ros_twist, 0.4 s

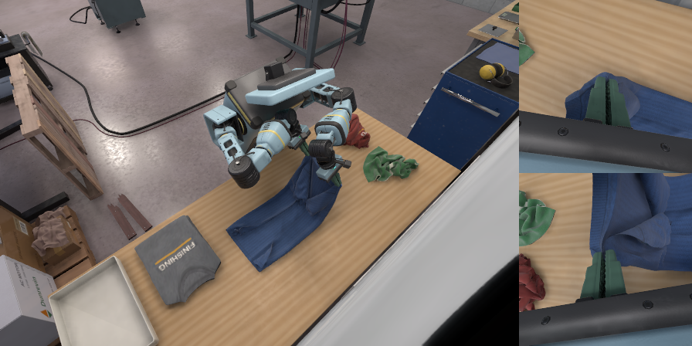R 376 -16 288, 49 26 -83, 13 -97 -22, 3. L 576 -39 286, 40 27 -88, 12 -96 -24, 3. Base. Camera 881 -675 1207, -48 36 -80, 63 78 -3

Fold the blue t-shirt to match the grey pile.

right_twist: {linear: {x: 0.000, y: 0.008, z: 0.000}, angular: {x: 0.00, y: 0.00, z: 0.00}}
right_gripper: {position: 0.000}
left_twist: {linear: {x: -0.001, y: 0.010, z: 0.000}, angular: {x: 0.00, y: 0.00, z: 0.00}}
left_gripper: {position: 0.004}
cmd_vel: {linear: {x: 0.000, y: -0.005}, angular: {z: -0.002}}
